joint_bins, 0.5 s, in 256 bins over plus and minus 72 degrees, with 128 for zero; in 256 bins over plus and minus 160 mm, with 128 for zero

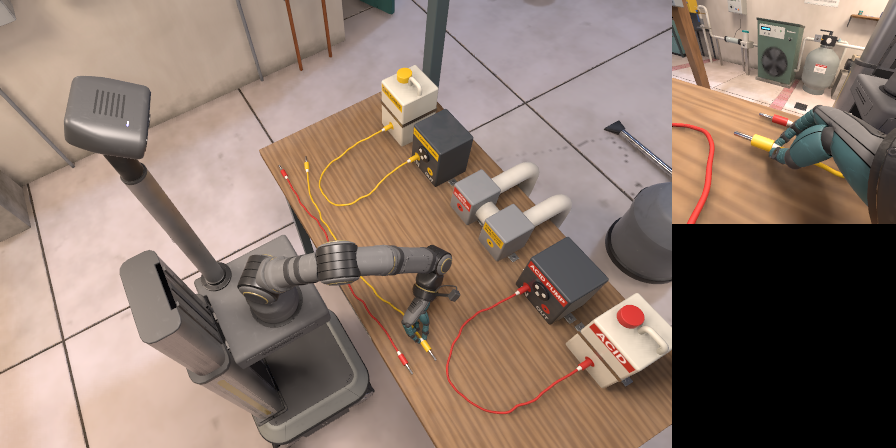R joints 44 46 28 95 123 -89 23, 351 -283 883, -3 -59 -81, -100 4 1, 0, tips 14 32 104, 14 48 105, 5 36 58. Torso joints 538. Base. Camera 91 -540 2106, 17 48 -86, 87 -48 -10

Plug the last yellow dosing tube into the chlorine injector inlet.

123 117 134 139 116 136 115 0 128 123 130 127 133 130 128 129 126 128 128 128 128
